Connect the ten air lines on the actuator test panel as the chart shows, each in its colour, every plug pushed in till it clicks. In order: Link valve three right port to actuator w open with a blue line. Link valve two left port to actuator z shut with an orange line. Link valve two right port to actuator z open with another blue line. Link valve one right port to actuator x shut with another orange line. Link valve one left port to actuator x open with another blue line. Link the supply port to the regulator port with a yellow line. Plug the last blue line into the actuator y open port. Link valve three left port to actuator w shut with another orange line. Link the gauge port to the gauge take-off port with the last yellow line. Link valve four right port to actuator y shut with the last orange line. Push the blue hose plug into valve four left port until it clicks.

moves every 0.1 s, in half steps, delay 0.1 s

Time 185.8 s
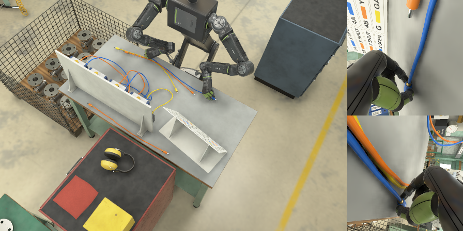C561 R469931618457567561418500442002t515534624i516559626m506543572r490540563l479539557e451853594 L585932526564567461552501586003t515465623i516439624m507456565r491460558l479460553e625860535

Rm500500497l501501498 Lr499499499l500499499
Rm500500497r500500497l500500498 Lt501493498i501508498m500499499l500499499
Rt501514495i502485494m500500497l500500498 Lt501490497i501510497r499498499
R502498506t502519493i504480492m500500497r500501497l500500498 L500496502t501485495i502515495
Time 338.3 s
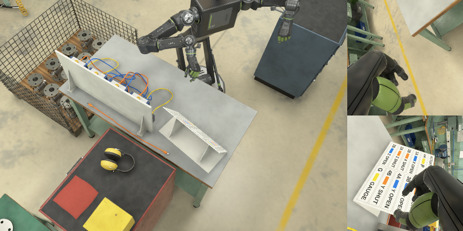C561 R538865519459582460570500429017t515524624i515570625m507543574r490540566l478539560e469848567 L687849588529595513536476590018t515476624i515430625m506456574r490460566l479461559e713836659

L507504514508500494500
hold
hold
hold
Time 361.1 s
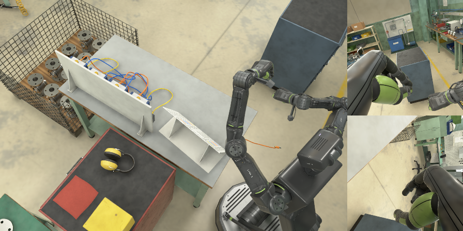C561 R671865486526582551411500545017t515524624i515570625m507543574r490540566l478539560e751848461 L621765451557581514461541418000t514458624i519449625m506456572r490460564l479461557e580792375

Lt501497499i499504499m500500497r500500497l500500498
Lt501496499i500502499m500500497r500499498l500499498
Lm500500501r500499500l500499500
Lt502495498i501504498m500500501l500500501
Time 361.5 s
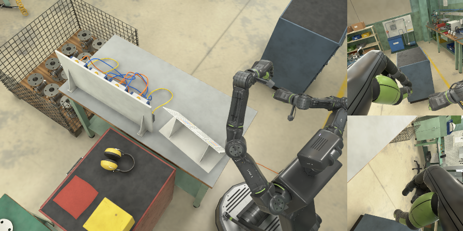C561 R671865486526582551411500545017t515524624i515570625m507543574r490540566l478539560e751848461 L621765451557581514461541418000t513460624i517449626m506456568r490460561l479460555e580792375

hold
Lm500500499
Li500504499r500500499l500500499
R500500498500502500500 L498500494t501497499i500502500
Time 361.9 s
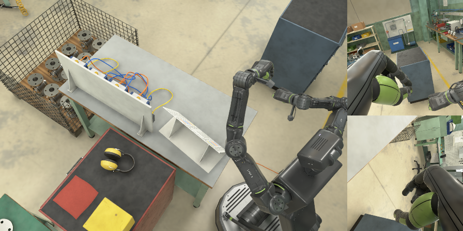C561 R671865486526582551411500545017t515524624i515570625m507543574r490540566l478539560e751848461 L621765451557581514461541418000t514459624i518448625m506456569r490459561l479460556e580792375

R504504500500504500500 L495504488500500502500t501505500i499495501m500500502r500500502l500500501
R510510505500510500500 L485508479502500504500t501515500i499484501m500500505l501501503
R516518509498516500500 L476516467502498506500t501518500i498481500m500500506l501502503
R521530515498524502500 L467524454504498508500t500513500i498483499r499500502l500501503
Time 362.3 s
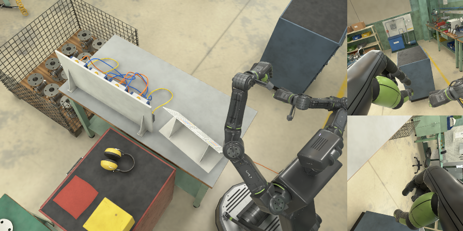C561 R673867487528582549413500550017t515524624i515570625m507543574r490540566l478539560e752848461 L619766449555582514461541418004t515467624i516440627m506457572r490459563l479461557e577793374

R529540522498530502500 L457530443503498512500i499493499r499500502
R533546526496534502500 L452534435503496514500r500500502
R534548528496536502500 L452538433503496514500e443530443
R536550528496538500500 L450540431505498514500r500501501e447528441
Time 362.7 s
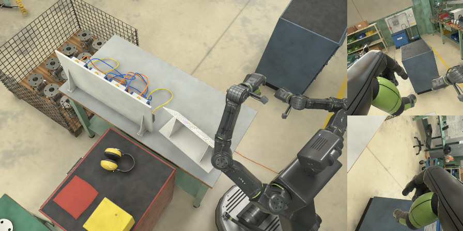C561 R679876492537584539427501568017t515524624i515570625m507543574r490540566l478539560e754848459 L609774437547586518460540418019t515477624i515429626m506456575r490459565l478461559e565800365

R538550528496538500500 L448540431505498516500
R536548528496538502500 L450538433503498516500t500499501
R538550528496538502500 L450538431503498516500
R541552524498536502500 L450538431503496514500
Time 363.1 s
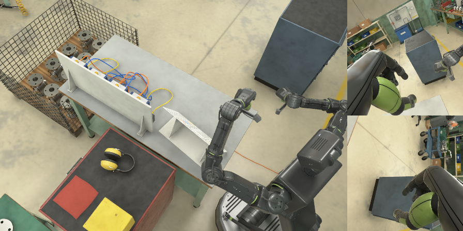C561 R688888499546586523450503586017t515524624i515570625m507543574r490540566l478539560e754851459 L598783423536590522457537418019t515477624i515429626m506456575r490460566l478461559e555807352

R543554516498532502500 L448538431503496514500
R548560507496530504500 L448540431503498514500e476530431
R552566497496526506500 L450540431503498514500
R561570485496524508500 L450540431503496516500
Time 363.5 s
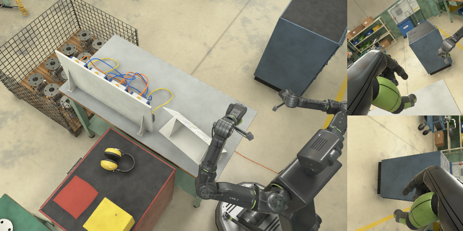C561 R697901502548587509472505596017t515524624i515570625m507543574r490540566l478539560e756852457 L587792409526593526455535418018t515476625i515429626m506456575r490460566l478461559e548814337

R565574478493520510500 L450538433503496516500
R568576474493518510500 L450540435503496516500
R566578472493518510500 L452544435503496514500
R568578470493518510500 L454548435501496516500
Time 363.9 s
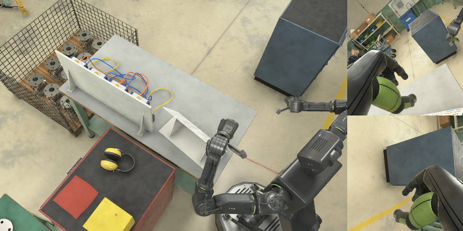C561 R711918497543590498486509599017t515524624i515570625m507543574r490540566l478539560e762841454 L576801395514595529454532417018t515476625i515429626m506456575r490460566l478461559e546822321

R568578470495518510500 L457552438499494516500e511526414
R568578470495518512500 L461554440497492516500
R566578468493520512500 L463558442497490516500
R562576463495520510500 L465560444497490516500
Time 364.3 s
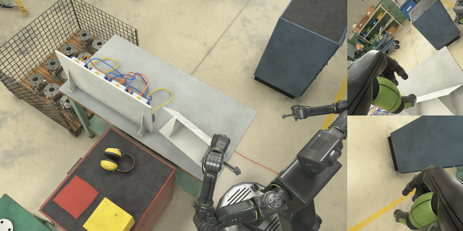C561 R725936491534593489499512599017t515524624i515570625m507543574r490540566l478539560e763835453 L566813382501596529455526415018t515476625i515429626m506456575r490460566l478461559e548829303

R557578455495520510500 L465562444497490518500
R551578449497522512500 L465562442495490518500
R547576443497522512500 L463562442495490516500
R544574436497522512500 L463562444497490516500
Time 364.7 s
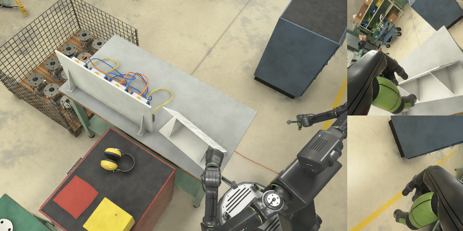C561 R737953481524595481514516598017t515524624i515570625m507543574r490540566l478539560e763839452 L558827370487596526459518411018t515476625i515429626m506456575r490460566l478461559e556832283

R542576434497524512500 L465562446497488516500
R542576434497524512500 L465562446495488516500
R542576436497524512500 L463562446495490518500
R542576436499524512500 L463564446497490518500
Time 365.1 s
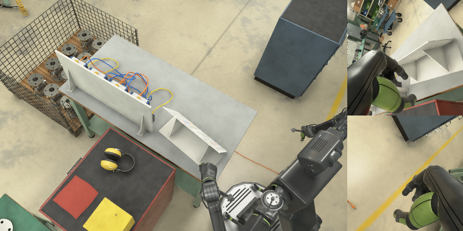C561 R746970467512596475529520594017t515524624i515570625m507543574r490540566l478539560e765848449 L550841358474594521465511407018t515476625i515429626m506456575r490460566l478461559e572829265

R542576434499524512500 L463564446497490516500
R542576434497522512500 L463562446495490516500
R540574436497522512500 L463562448495488516500
R535568442497522510500 L467558452497490516500
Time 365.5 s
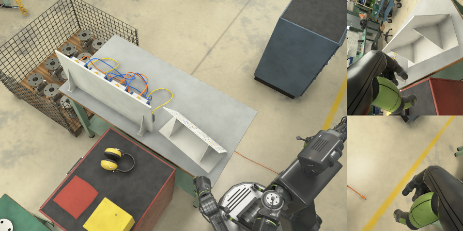C561 R755987453498596473542525587017t515524624i515570625m507543574r490540566l478539560e767861441 L542854346461591516471504404018t515476625i515429626m506456575r490460566l478461559e587825255

R531556452498518508500 L472548460497492514500
R522542465500514506500 L478534471497494510500
R513526477500508504500 L485522483498496506500
R507514486500504502500 L490514491
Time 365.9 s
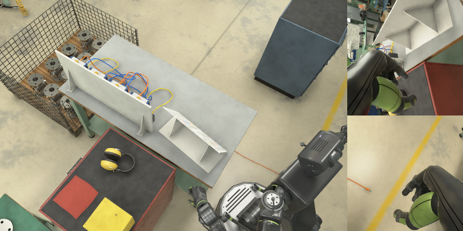C561 R760998443489596473551529581017t515524624i515570625m507543574r490540566l478539560e768871432 L536864337452587512476501403018t515476625i515429626m506456575r490460566l478461559e596825251

R502504496500502500500
hold
hold
hold
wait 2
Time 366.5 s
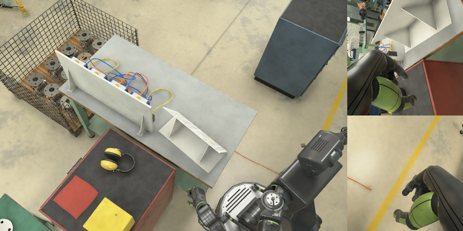C561 R761999442488595473552530580017t515524624i515570625m507543574r490540566l478539560e768872430 L536865336451587512477500403018t515476625i515429626m506456575r490460566l478461559e597825251

R498500506 L496500504
L494500504
L496500504
hold
hold
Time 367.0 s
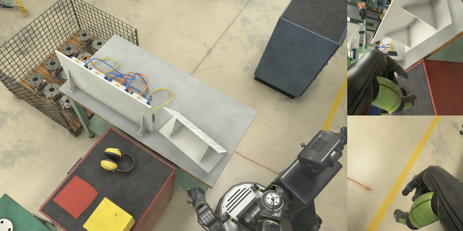C561 R761999442488595473552529580017t515524624i515570625m507543574r490540566l478539560e768873430 L535865337452587512477500403018t515476625i515429626m506456575r490460566l478461559e596825251

hold
R500502502 L498502502
R500506502 L498506502e500510498
R498512502e496512504 L498514502e500518498
R498520500e498520506 L498520502e502522498
